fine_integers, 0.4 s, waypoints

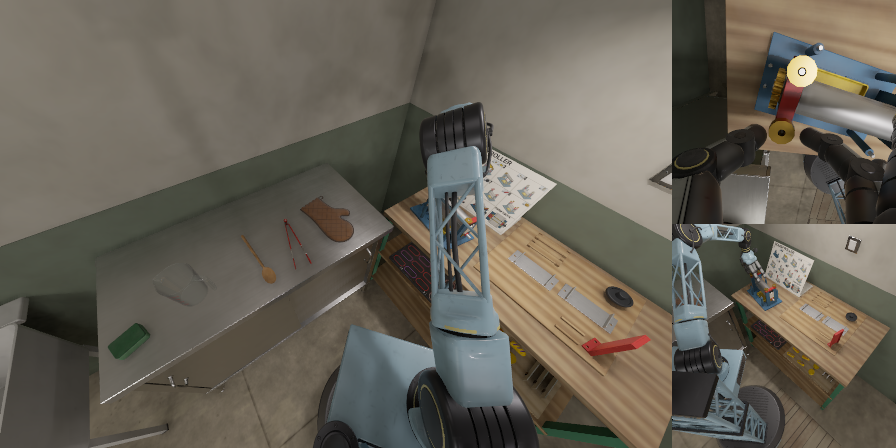R 901 13 1059, 1 -1 -100, -57 -82 0, 36, tips 0 -31 176, 30 116 164, 0 28 178, -30 111 168. Base. Head 17 52. Camera 27 248 1768, 59 17 -79, 29 -96 1
90133,1306,105853,29894,-9423,201,3589,0,-3134,17613,3034,11605,16425,0,2785,17831,-3034,11125,16799,0,0,0,2894,9013

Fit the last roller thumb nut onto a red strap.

90288,1223,105849,31292,1962,209,3530,0,-3085,17565,3034,12405,15725,0,2810,17826,-3034,11808,16239,2,0,3,2874,9012
